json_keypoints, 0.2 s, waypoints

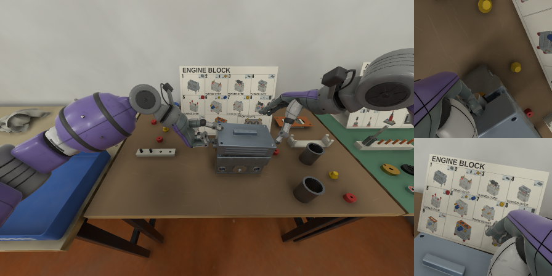R 496 -182 1008, -2 46 -89, 100 -1 -2, 96, tips 15 -21 118, 21 112 121, 4 116 120, -12 116 116. L 497 -33 966, -1 -99 -12, 2 -12 99, 22, tips 14 -23 124, 15 -74 126, 6 -45 62, -10 -43 55. Base. Head 0 45. Camera 183 -1 1264, 71 0 -71, 0 -100 0
{"right": {"points": [497.8, -237.1, 1114.0, 438.0, -180.9, 1009.0, 553.9, -182.3, 1006.3], "thumb": [15.1, -21.1, 118.0], "index": [21.2, 112.1, 121.5], "middle": [4.0, 115.5, 120.0], "ring": [-12.3, 115.6, 116.4]}, "left": {"points": [497.6, 85.7, 980.4, 497.0, -35.9, 987.0, 496.1, -31.1, 945.7], "thumb": [14.1, -22.9, 123.8], "index": [14.9, -73.8, 126.0], "middle": [6.1, -45.1, 62.5], "ring": [-10.3, -43.1, 55.4]}, "base": [0.0, 0.0, 0.000], "head": [0.000, 0.785]}

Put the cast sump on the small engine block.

{"right": {"points": [498.4, -237.0, 1117.9, 438.1, -181.7, 1012.7, 554.1, -181.7, 1010.2], "thumb": [15.3, -21.2, 117.9], "index": [20.9, 116.0, 118.5], "middle": [4.1, 115.3, 120.0], "ring": [-12.2, 115.7, 116.4]}, "left": {"points": [496.9, 96.1, 977.0, 497.1, -25.3, 981.0, 496.2, -20.7, 943.7], "thumb": [14.3, -23.2, 123.8], "index": [15.8, -65.4, 123.9], "middle": [6.1, -44.2, 63.3], "ring": [-10.3, -42.5, 55.9]}, "base": [0.0, 0.2, 0.000], "head": [0.000, 0.783]}
